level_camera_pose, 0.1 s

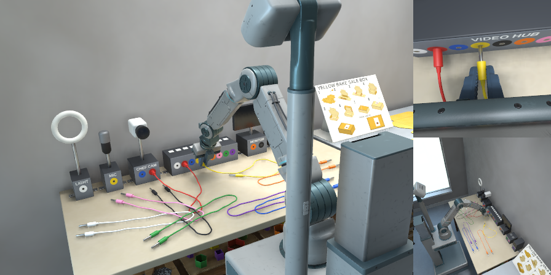R -57 651 1434, -21 86 47, 91 0 42, 12. Base. Camera 703, -2 35 94, 100 6 0
R486663608479586547591500542012 B500500500

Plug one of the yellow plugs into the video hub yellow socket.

R485662611479586547591500542000
